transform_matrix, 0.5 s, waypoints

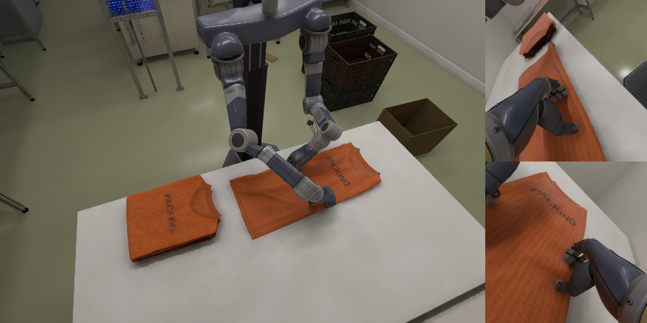R 616 -68 817, 1 1 -100, 13 99 1, 49, tips 15 14 124, 21 79 126, 4 78 125, -13 73 122, -28 74 109. L 418 -44 820, 0 0 -100, 12 99 0, 65, tips 15 -7 124, 21 -87 125, 4 -87 125, -12 -87 122, -28 -89 109. Base. Camera 868 -557 1748, -52 26 -81, 47 88 -1
right matrix: -0.991 0.131 0.007 0.616 0.132 0.991 0.005 -0.068 -0.006 0.006 -1.000 0.817; gripper: 0.049; thumb: 0.015 0.014 0.124; index: 0.021 0.079 0.126; middle: 0.004 0.078 0.125; ring: -0.013 0.073 0.122; little: -0.028 0.074 0.109
left matrix: -0.992 0.124 0.003 0.418 0.124 0.992 -0.001 -0.044 -0.003 -0.001 -1.000 0.820; gripper: 0.065; thumb: 0.015 -0.007 0.124; index: 0.021 -0.087 0.125; middle: 0.004 -0.087 0.125; ring: -0.012 -0.087 0.122; little: -0.028 -0.089 0.109
base: 0.000 0.000 0.000

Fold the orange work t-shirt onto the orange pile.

right matrix: -0.991 0.131 0.003 0.615 0.131 0.991 0.003 -0.070 -0.003 0.003 -1.000 0.812; gripper: 0.046; thumb: 0.015 0.016 0.124; index: 0.021 0.077 0.125; ring: -0.013 0.072 0.122; little: -0.027 0.074 0.109
left matrix: -0.992 0.124 0.003 0.418 0.124 0.992 -0.001 -0.044 -0.003 0.000 -1.000 0.814; thumb: 0.015 -0.006 0.124; index: 0.021 -0.087 0.126; middle: 0.005 -0.087 0.126; ring: -0.012 -0.088 0.122
